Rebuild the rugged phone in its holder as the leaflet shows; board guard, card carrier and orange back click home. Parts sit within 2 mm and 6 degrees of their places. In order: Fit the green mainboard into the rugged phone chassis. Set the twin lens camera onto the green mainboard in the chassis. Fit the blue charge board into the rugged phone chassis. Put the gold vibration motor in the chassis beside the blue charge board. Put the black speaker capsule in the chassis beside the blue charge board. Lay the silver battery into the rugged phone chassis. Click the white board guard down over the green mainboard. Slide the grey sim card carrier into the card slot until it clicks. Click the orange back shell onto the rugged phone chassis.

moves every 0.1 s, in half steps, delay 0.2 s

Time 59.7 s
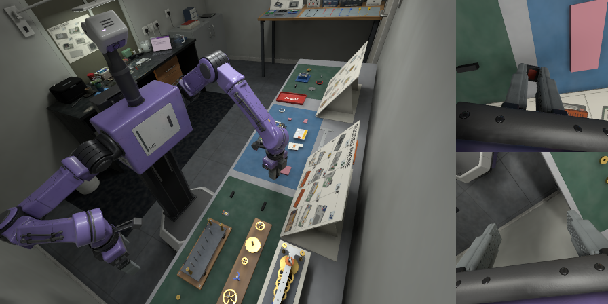C545 R397667309500600500562500422094e317631324 L524684397501600499580500559017e477578444

L517502685502566500500
L515502684500566500500
L517502685500566500500
L517502685502566500500
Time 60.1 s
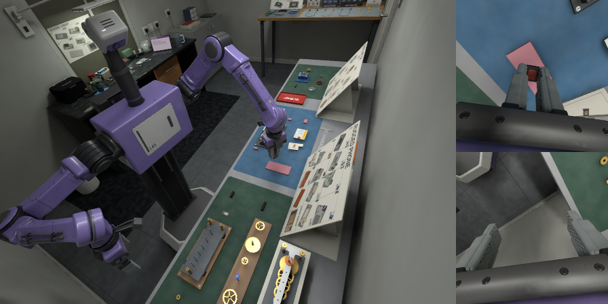C545 R397667309500600500562500422094e317631324 L527684422500600500595500532017e480572459

L517504685502566500500
L517504683502566500500
L517504679502564500500
L516504668502560500500
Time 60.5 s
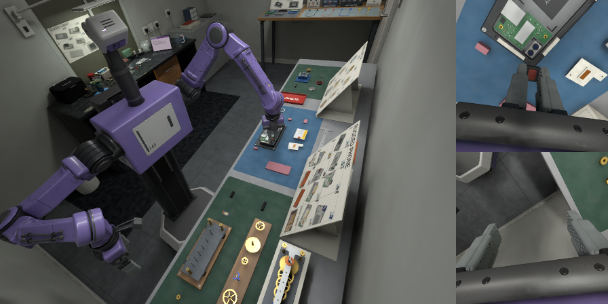C545 R397667309500600500562500422094e317631324 L530684450501600499600499497017e482569482

L514506654502554500500e477514597
L513510632502546500500e480508560
L509518608502538500500e489504526
L508526572502526500500e504504500
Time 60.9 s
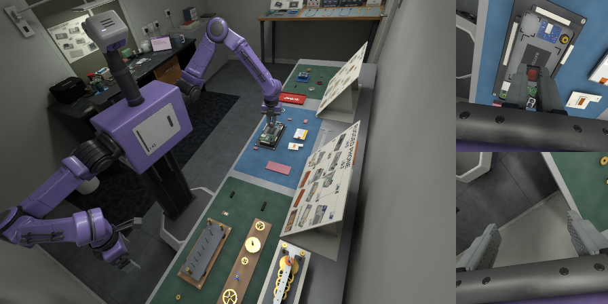C545 R397667309500600500562500422094e317631324 L532684476500600499594499466017e479571504

L505532542
L504526518502506500500
hold
L500506502
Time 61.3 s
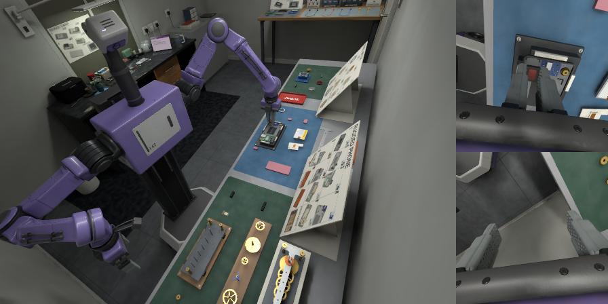C545 R397667309500600500562500422094e317631324 L533688487500600499588500453017e478572506

hold
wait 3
L500502500
hold
L500506500
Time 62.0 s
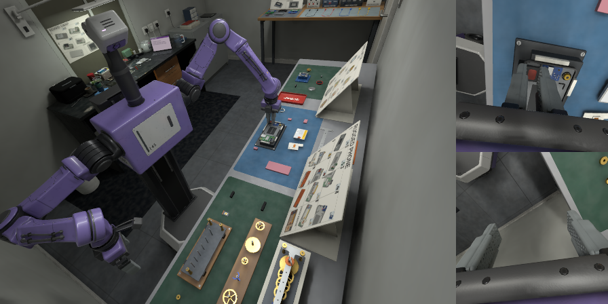C545 R397667309500600500562500422094e317631324 L533690488500600500588500452017e479572506

L502508500
L502512500
L502512500
L500512500
L500510500
